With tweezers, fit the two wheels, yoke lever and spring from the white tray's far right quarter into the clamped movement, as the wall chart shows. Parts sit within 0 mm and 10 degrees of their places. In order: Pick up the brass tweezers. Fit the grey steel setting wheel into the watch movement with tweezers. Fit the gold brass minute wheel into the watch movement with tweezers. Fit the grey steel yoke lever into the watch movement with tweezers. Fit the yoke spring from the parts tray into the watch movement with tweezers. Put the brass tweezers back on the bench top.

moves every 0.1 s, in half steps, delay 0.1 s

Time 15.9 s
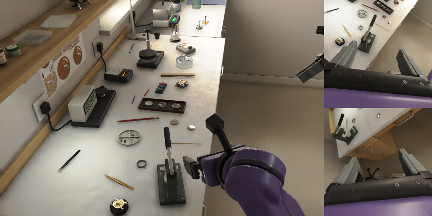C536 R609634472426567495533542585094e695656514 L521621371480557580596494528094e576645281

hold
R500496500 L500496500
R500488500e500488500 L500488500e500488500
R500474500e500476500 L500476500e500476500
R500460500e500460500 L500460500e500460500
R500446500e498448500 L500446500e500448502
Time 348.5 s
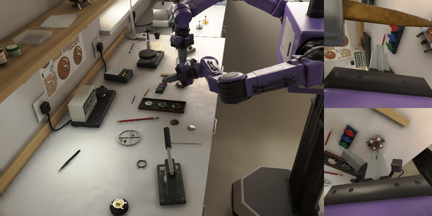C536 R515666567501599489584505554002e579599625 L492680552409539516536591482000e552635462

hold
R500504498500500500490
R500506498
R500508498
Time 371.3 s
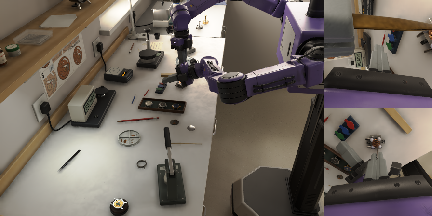C536 R515667566504600492567503574002e578599622 L492680552409539516536591482000e552636462

hold
hold
hold
hold
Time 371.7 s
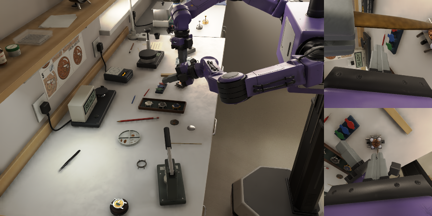C536 R515667566503600492567504574002e578599622 L492680552409539516536591482000e552636462

hold
hold
R500502502498498500500
hold
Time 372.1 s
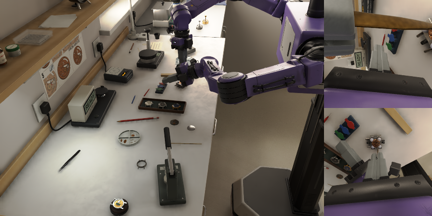C536 R515667566503600492567504574002e578599623 L492680552409539516536591482000e552635462

hold
hold
hold
hold
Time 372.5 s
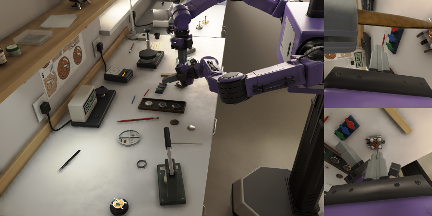C536 R515667566503600491567505575002e578600623 L492680552409539516536591482000e552636462

hold
hold
R500500500500500500507
R498500502500502500500
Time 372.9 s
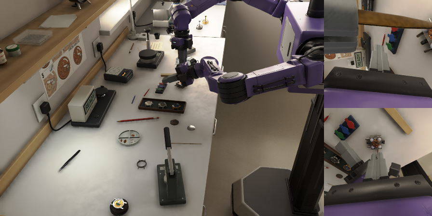C536 R515667566503600491566505575002e578600623 L492680552409539516536591482000e552636462

hold
hold
hold
hold
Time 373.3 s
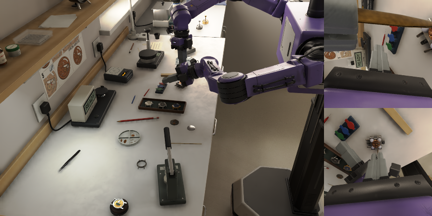C536 R515667566503600491567504574002e578600623 L492680552409539516536591482000e552635462

hold
hold
hold
R500500500500500500504
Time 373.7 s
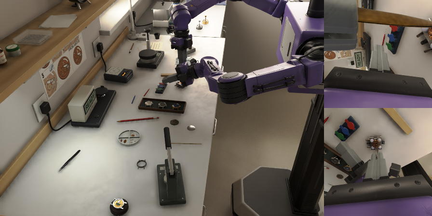C536 R515667566503600491567505574002e578600623 L492680552409539516536591482000e552636462

hold
hold
hold
hold
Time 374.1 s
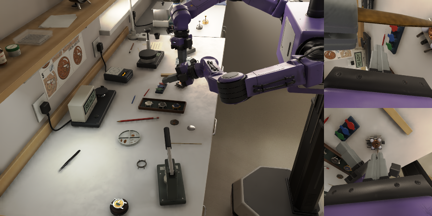C536 R515667566503600491567505574002e578600623 L492680552409539516536591482000e552635462

hold
hold
hold
hold
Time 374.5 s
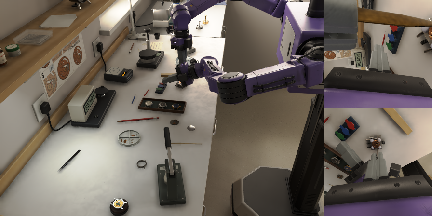C536 R515667566503600491567505574002e578600623 L492680552409539516536591482000e552636462

hold
hold
hold
R500498500
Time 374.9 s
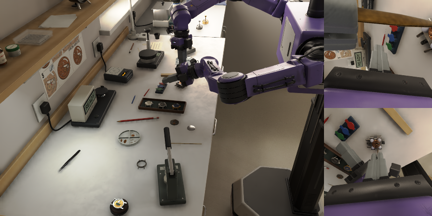C536 R515667566503600491567505574002e578600623 L492680552409539516536591482000e552636462

hold
hold
hold
hold
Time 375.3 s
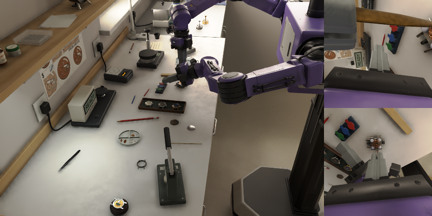C536 R515667566503600491567504574002e578600623 L492680552409539516536591482000e552636462

hold
hold
hold
R500498500500500500492
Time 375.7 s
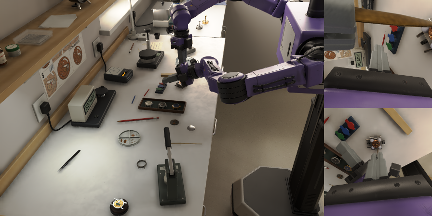C536 R515667566503600491567504574002e578600623 L492680552409539516536591482000e552635462

hold
hold
hold
hold
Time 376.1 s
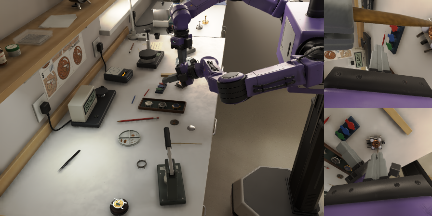C536 R515667566503600491567504574002e578600623 L492680552409539516536591482000e552635462

hold
hold
hold
hold
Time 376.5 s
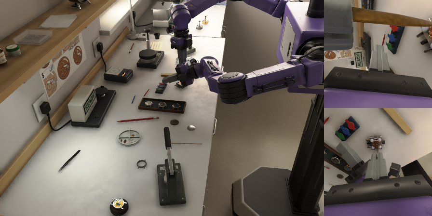C536 R515667566503600491567504574002e578600623 L492680552409539516536591482000e552636462

hold
hold
R500500500500498498508
R500500500502498498500
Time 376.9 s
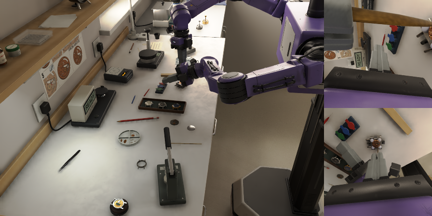C536 R515667566503600491567504574002e578600623 L492680552409539516536591482000e552635462

hold
hold
hold
hold
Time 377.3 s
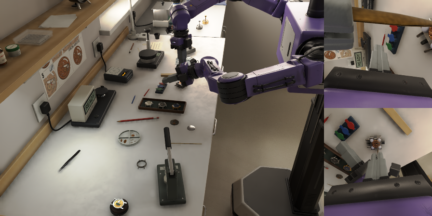C536 R515667566504600492567503575002e578600622 L492680552409539516536591482000e552635462

hold
hold
hold
hold
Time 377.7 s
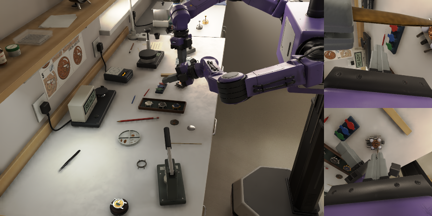C536 R515667566504600492567503575002e578600622 L492680552409539516536591482000e552635462

hold
hold
hold
hold
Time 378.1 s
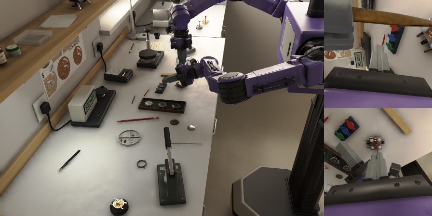C536 R515667566504600492566503575002e578600622 L492680552409539516536591482000e552635462

R500502500
hold
hold
hold
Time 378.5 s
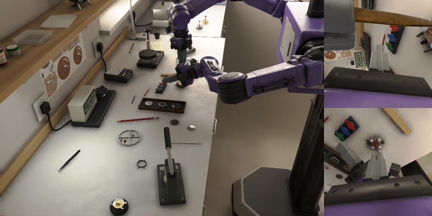C536 R515667566504600492566503575002e578600622 L492680552409539516536591482000e552635462

hold
hold
hold
hold
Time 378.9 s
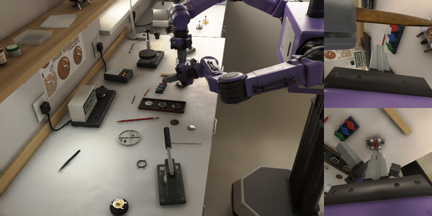C536 R515667566504600492567503575002e578600622 L492680552409539516536591482000e552635462

R500500500500500500504
hold
hold
hold
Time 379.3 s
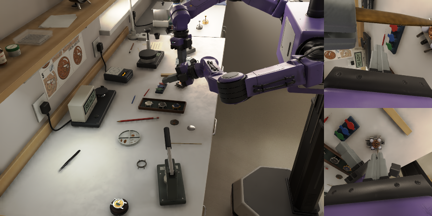C536 R515667566504600492566503575002e578600622 L492680552409539516536591482000e552636462

hold
hold
hold
hold
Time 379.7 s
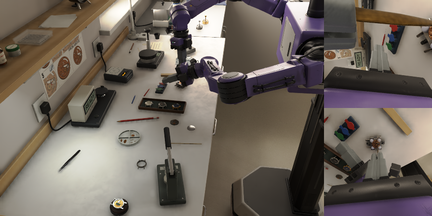C536 R515667566504600492566503575002e578600622 L492680552409539516536591482000e552636462

hold
R500500500500500500490
hold
hold
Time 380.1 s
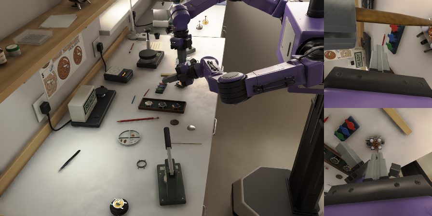C536 R515667566504600492566503575002e578600622 L492680552409539516536591482000e552636462

hold
hold
hold
hold
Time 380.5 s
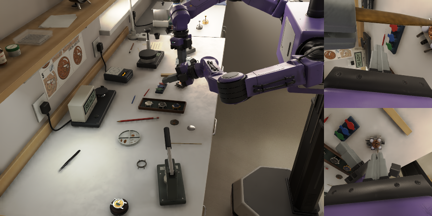C536 R515667566504600492566503575002e578600622 L492680552409539516536591482000e552635462

hold
hold
hold
R500498500
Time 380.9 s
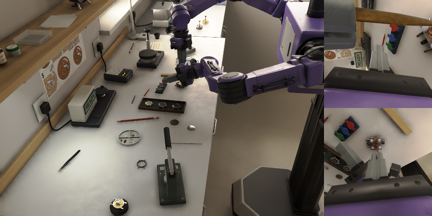C536 R515667566504600492566503575002e578600622 L492680552409539516536591482000e552636462

hold
hold
hold
hold
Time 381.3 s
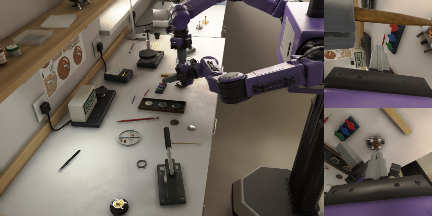C536 R515667566504600492567503575002e578600622 L492680552409539516536591482000e552636462

hold
hold
hold
R500498500500504500500
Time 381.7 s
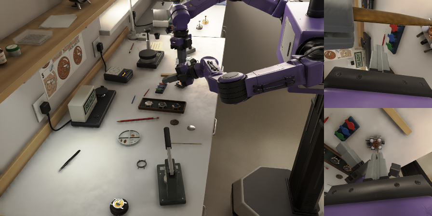C536 R515667566504600492567503575002e578600622 L492680552409539516536591482000e552635462

R498498500498510498500
R498498500498522498500
R500498502496534496500
R502500502496540496500
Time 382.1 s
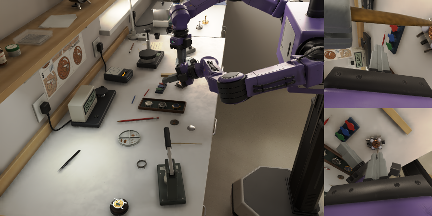C536 R514666566504599491571503570002e578600622 L492680552409539516536591482000e552635462

R502500502496540496500
R502500502498530498500
hold
hold
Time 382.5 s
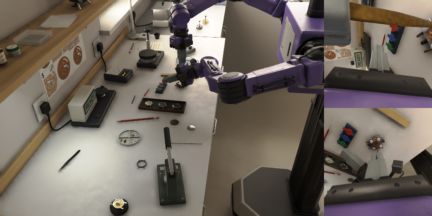C536 R515666567504599488583503555002e579600624 L492680552409539516536591482000e552635462

hold
hold
hold
hold
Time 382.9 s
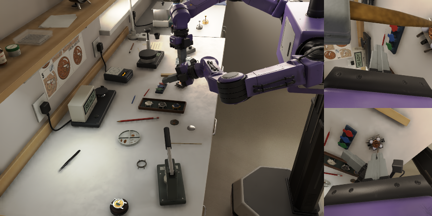C536 R515666567504599488584503553002e579600624 L492680552409539516536591482000e552635462

hold
R502502500502498502500
hold
hold
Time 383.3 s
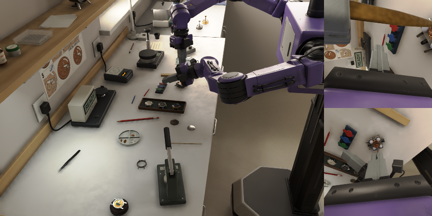C536 R515667567504599489584503554002e579600624 L492680552409539516536591482000e552636462

hold
hold
hold
hold
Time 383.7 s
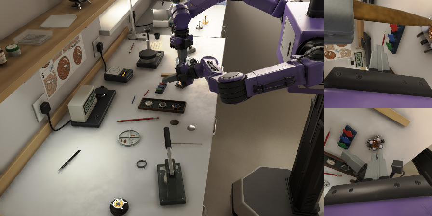C536 R515667567503599489584503554002e579600624 L492680552409539516536591482000e552635462

hold
hold
R500500500498502498500
hold
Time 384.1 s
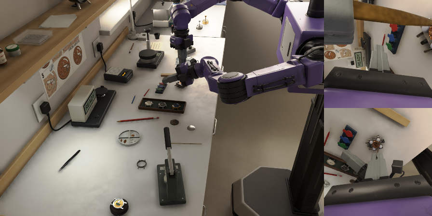C536 R515667567503599489584503554002e579600624 L492680552409539516536591482000e552635462

hold
hold
hold
hold
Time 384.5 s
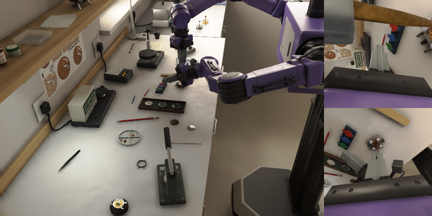C536 R515667567504599488584503554002e579600624 L492680552409539516536591482000e552636462

hold
hold
hold
R498500502498500498500
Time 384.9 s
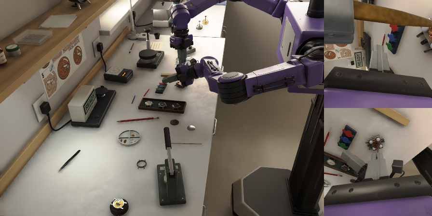C536 R515667567504599488584503553002e579600624 L492680552409539516536591482000e552636462

hold
hold
hold
hold
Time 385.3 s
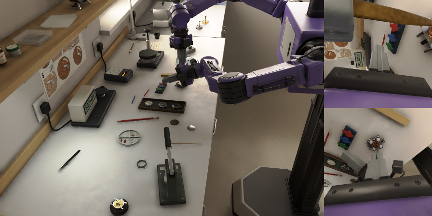C536 R515667567505599487585503553002e578601624 L492680552409539516536591482000e552635462

hold
hold
hold
hold
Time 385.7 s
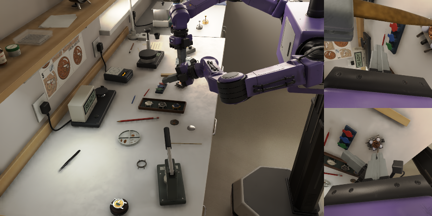C536 R515667567505599487584503553002e578601624 L492680552409539516536591482000e552635462

R500502500
hold
hold
hold
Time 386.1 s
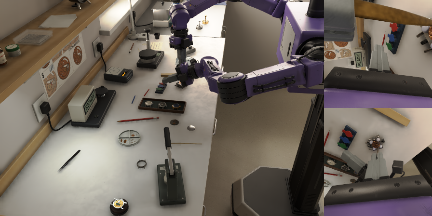C536 R515667567505599487584503553002e578601624 L492680552409539516536591482000e552635462

hold
hold
hold
hold
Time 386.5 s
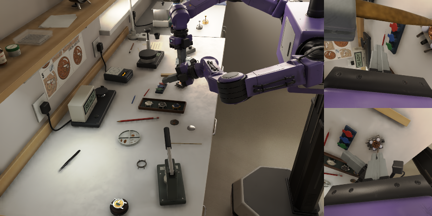C536 R515667567505599487584503553002e578601624 L492680552409539516536591482000e552636462

hold
R500500502498498500500
hold
hold
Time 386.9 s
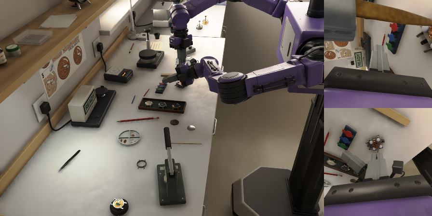C536 R515667567505599487584503554002e579601624 L492680552409539516536591482000e552636462

hold
hold
hold
hold
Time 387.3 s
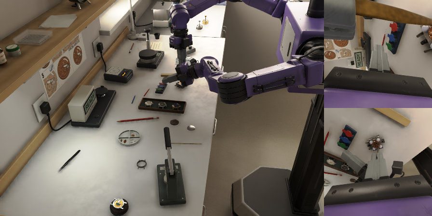C536 R515667567505599486584503554002e579601625 L492680552409539516536591482000e552635462

hold
hold
R500500502498500500500
hold
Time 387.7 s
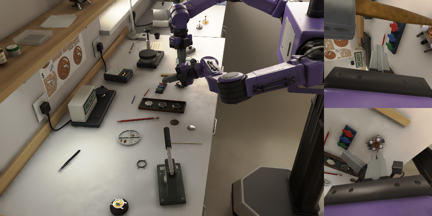C536 R515667567505599486584503554002e579601625 L492680552409539516536591482000e552635462

hold
hold
hold
hold
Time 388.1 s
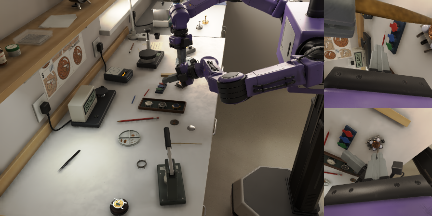C536 R515667568505599485584504554002e579601625 L492680552409539516536591482000e552635462

hold
hold
R500500500500500500507
hold
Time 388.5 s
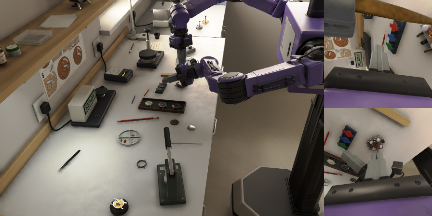C536 R515667568505599485584504554002e579601625 L492680552409539516536591482000e552636462

hold
hold
hold
hold
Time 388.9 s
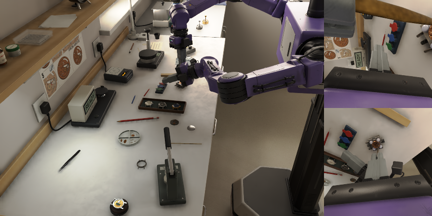C536 R515667568505599485584504554002e579601625 L492680552409539516536591482000e552635462

hold
hold
hold
hold
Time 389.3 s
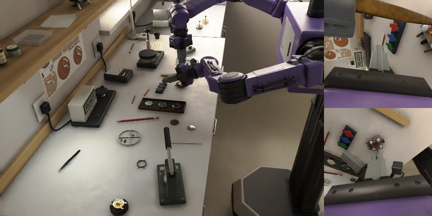C536 R515667568505599485584504554002e579601625 L492680552409539516536591482000e552636462

hold
R500500500498498500500
R500500500498496498500
hold
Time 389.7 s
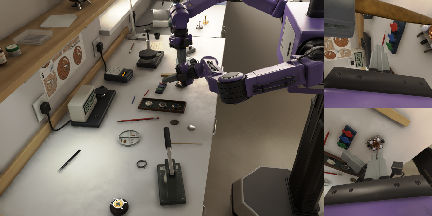C536 R514667568505599485584504554002e579602625 L492680552409539516536591482000e552636462

hold
hold
hold
hold
